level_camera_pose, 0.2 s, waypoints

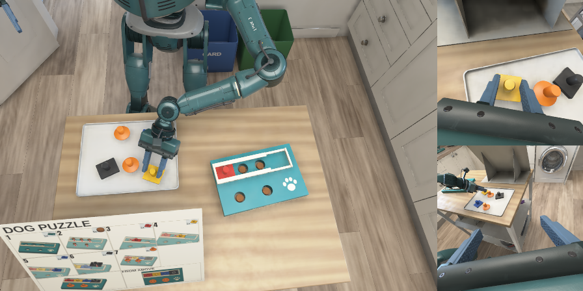R -582 633 595, 47 51 -72, -84 0 -55, 110. L -150 840 278, -27 71 -65, -93 -1 37, 38. Base. Camera 876, 6 91 40, 100 -7 0
R355658399547551428416500445110 L463710319473571435407499537038 B500500500

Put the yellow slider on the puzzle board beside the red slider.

L463711319473571435407500537000
